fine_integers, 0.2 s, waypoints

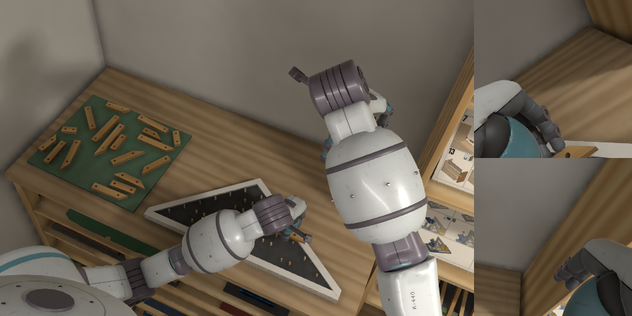R 716 60 569, 0 1 -100, 100 0 0, 119, tips 21 -14 152, 30 130 154, 6 130 155. L 706 163 79, -1 0 -100, -91 -42 1, 18, tips 22 -37 153, 34 -76 154, 10 -75 155. Base. Camera 54 -342 1391, 41 48 -78, 78 -62 3
71600,6033,56862,-22194,-22202,-76,11900,2129,-1357,15191,2995,12957,15361,574,13026,15452,70632,16315,7889,26437,-16917,-123,1846,2205,-3672,15343,3408,-7628,15437,958,-7488,15465,0,0,0

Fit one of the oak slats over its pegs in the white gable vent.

71624,6030,56847,-22193,-22202,-74,11900,2124,-1353,15192,2996,12954,15362,572,13023,15453,70962,16447,6591,25810,-17323,-460,357,2259,-4169,15240,3383,-7457,15387,937,-7248,15384,-4,-3,-1
